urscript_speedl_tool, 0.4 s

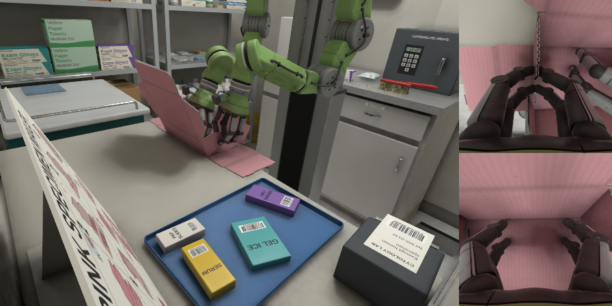R -114 373 855, -35 88 -32, -68 0 74, 90, tips 18 -53 147, 18 53 147, -18 53 147, -18 -53 146. L 0 355 775, -24 96 -11, -66 -8 75, 0, tips 19 5 146, 18 -7 146, -18 -5 145, -18 5 145. Base. Camera 1279, 2 46 89, 100 -5 0

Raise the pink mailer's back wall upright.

speedl(in_tool([0.003, 0.000, -0.006, 0.00, 0.00, 0.00]), a=5) # right
rq_move(73) # right
set_thumb([0.000, 0.000, 0.000]) # right
set_index([0.000, 0.000, 0.000]) # right
set_middle([0.000, 0.000, 0.000]) # right
set_ring([0.000, 0.000, 0.000]) # right
speedl(in_tool([-0.028, -0.003, 0.041, 0.00, 0.09, -0.01]), a=5) # left
rq_move(255) # left
set_thumb([0.000, 0.000, 0.000]) # left
set_index([0.000, 0.000, 0.000]) # left
set_middle([0.000, 0.000, 0.000]) # left
set_ring([0.000, 0.000, 0.000]) # left
set_base([0.000, 0.000, 0.000])
